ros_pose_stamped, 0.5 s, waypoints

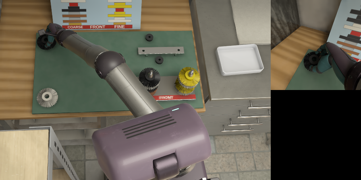R 726 429 40, 2 50 -87, 100 -5 -1, 33, tips 15 14 125, 15 80 125, 7 44 74, -10 40 66, -21 39 59. Base. Camera -134 249 1411, 37 -13 -92, -15 -99 8
pose: {position: {x: 0.7265, y: 0.4290, z: 0.0397}, orientation: {x: -0.701, y: -0.665, z: -0.185, w: 0.180}}
gripper: {position: 0.0332}
thumb: {thumb_x: 0.0151, thumb_y: 0.0136, thumb_z: 0.1245}
index: {index_x: 0.0146, index_y: 0.0799, index_z: 0.1254}
middle: {middle_x: 0.0065, middle_y: 0.0439, middle_z: 0.0743}
ring: {ring_x: -0.0098, ring_y: 0.0405, ring_z: 0.0661}
little: {little_x: -0.0212, little_y: 0.0390, little_z: 0.0595}
base: {forward: 0.0000, left: 0.0000, turn_left: 0.000}

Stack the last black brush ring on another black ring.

pose: {position: {x: 0.7261, y: 0.4290, z: 0.0374}, orientation: {x: -0.701, y: -0.665, z: -0.185, w: 0.179}}
gripper: {position: 0.0155}
thumb: {thumb_x: 0.0152, thumb_y: 0.0257, thumb_z: 0.1245}
index: {index_x: 0.0147, index_y: 0.0679, index_z: 0.1255}
middle: {middle_x: 0.0066, middle_y: 0.0439, middle_z: 0.0744}
ring: {ring_x: -0.0099, ring_y: 0.0402, ring_z: 0.0654}
little: {little_x: -0.0210, little_y: 0.0390, little_z: 0.0595}
base: {forward: 0.0000, left: -0.0001, turn_left: 0.000}
